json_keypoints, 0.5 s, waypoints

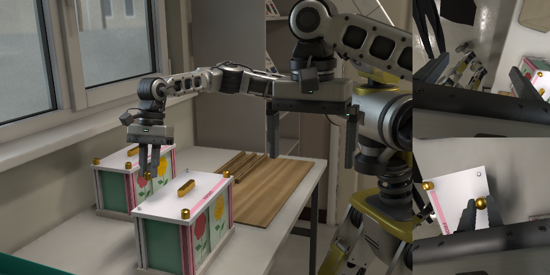R 601 -117 263, 15 21 -97, 79 -61 -1, 20. L 379 300 413, 0 0 -100, 71 -71 0, 110. Base. Camera 686 859 626, -23 -93 -28, -97 25 -4
{"right": {"points": [583.0, -141.6, 379.4, 585.2, -104.9, 263.4, 616.8, -129.1, 263.2]}, "left": {"points": [379.8, 300.1, 533.4, 425.5, 254.5, 413.1, 333.4, 346.3, 413.6]}, "base": [0.0, 0.0, 0.000]}

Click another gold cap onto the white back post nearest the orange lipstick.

{"right": {"points": [614.0, -100.5, 335.8, 625.0, -70.0, 219.8, 640.8, -82.2, 219.8]}, "left": {"points": [380.0, 300.0, 533.1, 425.7, 254.3, 412.9, 333.6, 346.1, 413.3]}, "base": [0.4, 0.0, 0.000]}
